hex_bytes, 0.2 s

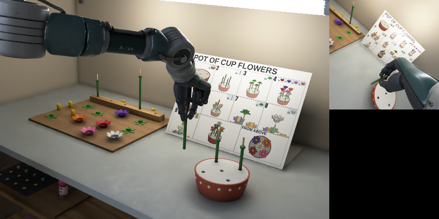R 67 354 941, 0 100 3, 51 -2 86, 5, tips 15 38 124, 24 59 126, 6 57 125, -10 43 56, -22 42 51. Base. Camera 543, 1 34 94, 100 -3 0

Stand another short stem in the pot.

61B73A8257F6810802FFF800800800800800800800800800800800800800800800800800800
